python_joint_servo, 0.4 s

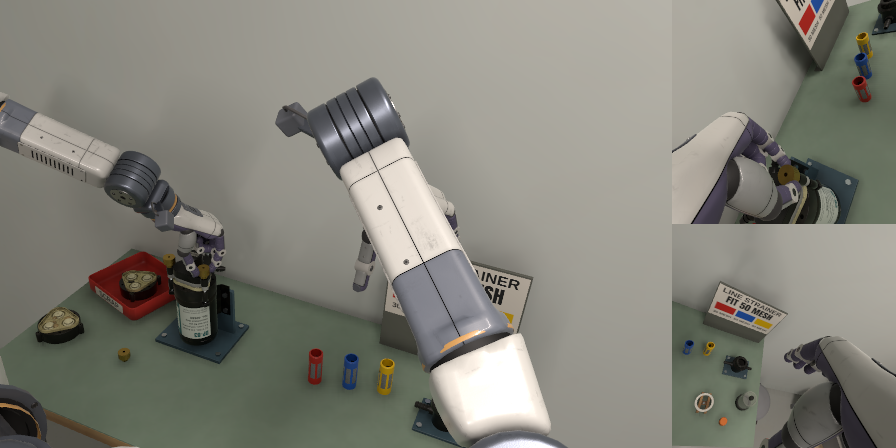R joints 104 53 -69 113 -101 98 -123, 513 -216 474, 0 0 -100, 100 0 0, 96, tips 15 -12 123, 21 106 124, 4 106 125, -13 107 122, -28 104 102. L joints 111 54 -128 110 64 -40 53, 566 227 207, -1 1 -100, -95 31 1, 7, tips 16 -32 124, 15 -63 125, 7 -45 63, -10 -43 56, -22 -42 51. Torso joints 762. Camera 13 -544 875, 66 55 -52, 67 -74 6
right.servo_j([1.816, 0.927, -1.196, 1.976, -1.771, 1.707, -2.152])
right.gripper.move(0.096)
right.move_thumb(0.015, -0.012, 0.123)
right.move_index(0.021, 0.106, 0.124)
right.move_middle(0.004, 0.106, 0.125)
right.move_ring(-0.013, 0.107, 0.122)
right.move_little(-0.028, 0.104, 0.102)
left.servo_j([1.939, 0.938, -2.228, 1.926, 1.112, -0.696, 0.924])
left.gripper.move(0.007)
left.move_thumb(0.016, -0.032, 0.124)
left.move_index(0.015, -0.063, 0.125)
left.move_middle(0.007, -0.045, 0.063)
left.move_ring(-0.010, -0.043, 0.056)
left.move_little(-0.022, -0.042, 0.051)
torso.move(0.762)

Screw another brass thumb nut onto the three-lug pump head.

right.servo_j([1.816, 0.925, -1.197, 1.974, -1.772, 1.707, -2.153])
left.servo_j([1.851, 0.982, -2.129, 1.769, 1.748, -0.589, -0.132])
left.gripper.move(0.000)
left.move_thumb(0.016, -0.051, 0.118)
left.move_index(0.018, -0.044, 0.119)
left.move_ring(-0.010, -0.043, 0.055)
left.move_little(-0.021, -0.041, 0.051)
